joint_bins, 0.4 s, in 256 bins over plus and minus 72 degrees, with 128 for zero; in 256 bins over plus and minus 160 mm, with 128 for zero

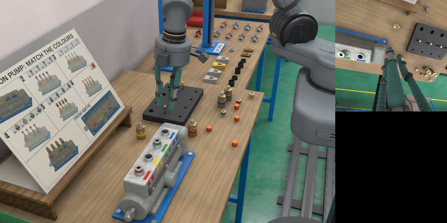R joints 32 -59 24 117 -9 37 -38, 513 83 925, 11 6 -99, 81 -58 5, 32. Torso joints 750. Base. Camera 182 950 1512, 30 -78 -56, -94 -34 -3

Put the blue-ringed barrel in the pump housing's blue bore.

141 140 135 123 131 129 105 63 128 128 128 128
